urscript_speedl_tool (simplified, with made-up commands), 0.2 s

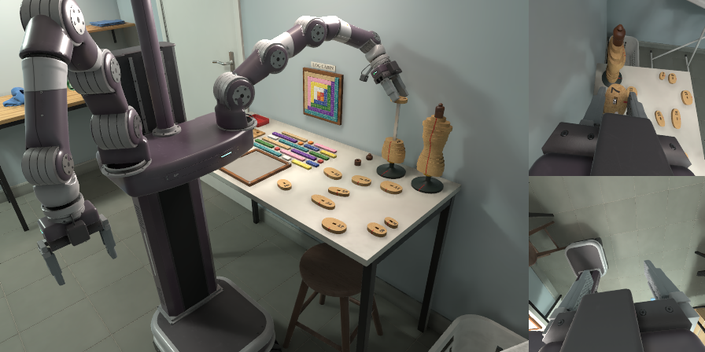R -391 508 585, 0 100 0, -74 0 -67, 94. L 449 446 1316, 40 74 -54, -81 1 -58, 40. Base. Camera 1514, -3 49 87, 100 6 0

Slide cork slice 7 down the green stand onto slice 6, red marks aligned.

right: speedl(in_tool([0.000, 0.000, 0.000, 0.00, 0.00, 0.00]), a=5)
right: rq_move(0)
left: speedl(in_tool([-0.017, 0.000, 0.018, 0.00, 0.00, 0.00]), a=5)
left: rq_move(174)
set_base([0.000, 0.000, 0.00])
